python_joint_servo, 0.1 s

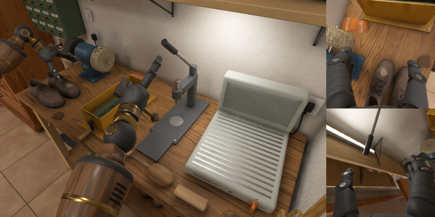R joints -4 59 115 -52 5 -22, 624 -344 1216, 89 44 12, -24 68 -70, 126, tips 0 -75 145, 23 74 147, 0 74 147, -23 74 147. L joints 34 16 85 40 -96 17, 685 253 1006, 36 -42 -84, -93 -26 -27, 126, tips 0 76 145, 23 -74 147, 0 -74 147, -23 -74 147. Torso joints 822. Camera 236 -714 1550, 59 45 -67, 59 -81 -3
right.servo_j([-0.062, 1.035, 2.003, -0.911, 0.092, -0.375])
right.gripper.move(0.126)
right.move_thumb(0.000, -0.075, 0.145)
right.move_index(0.023, 0.074, 0.147)
right.move_middle(0.000, 0.074, 0.147)
right.move_ring(-0.023, 0.074, 0.147)
left.servo_j([0.587, 0.273, 1.477, 0.702, -1.668, 0.302])
left.gripper.move(0.126)
left.move_thumb(0.000, 0.076, 0.145)
left.move_index(0.023, -0.074, 0.147)
left.move_middle(0.000, -0.074, 0.147)
left.move_ring(-0.023, -0.074, 0.147)
torso.move(0.822)

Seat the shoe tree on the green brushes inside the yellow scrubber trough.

right.servo_j([-0.080, 0.959, 2.049, -0.811, -0.117, -0.289])
